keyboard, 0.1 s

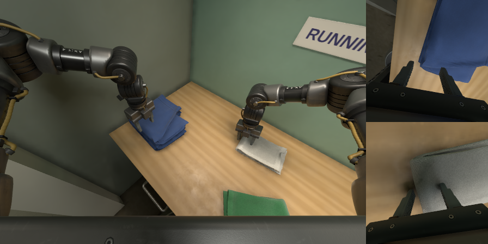R 338 626 373, 15 98 -10, 80 -18 -57, 58. L -171 484 373, 0 100 0, 65 0 76, 60. Base. Head 0 52. Camera 1495, 0 78 62, 100 0 0

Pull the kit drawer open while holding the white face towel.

R> d1 l1 x6
